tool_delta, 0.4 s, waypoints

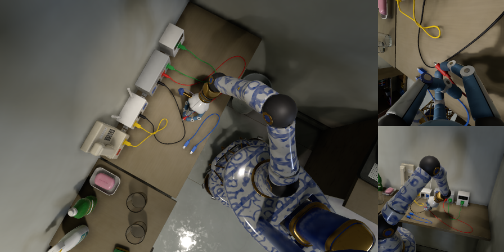R -20 1304 187, -49 77 -40, 60 64 48, 18, tips 0 29 102, 10 1 145, -12 1 146. Base. Camera 1360, -1 99 11, 100 1 0

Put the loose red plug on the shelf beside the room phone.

R500385555499536543485t500500501i484499492m516498492 B500500500
